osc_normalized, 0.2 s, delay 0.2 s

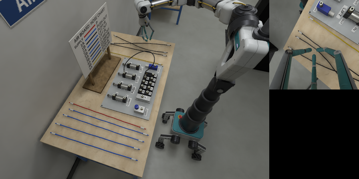R 557 -387 994, -27 0 -96, 96 7 -27, 20, tips 0 -16 200, 14 8 200, -14 8 200. Base. Camera 331 692 1841, 17 -53 -83, -95 -30 -1

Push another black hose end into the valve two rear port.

[-0.001, 0.002, -0.006, 0.000, 0.000, 0.000, 0.78, 0.000, 0.000, 0.000, 0.000, 0.000, 0.000, 0.000, 0.000, 0.000, 0.000, 0.000, 0.000]
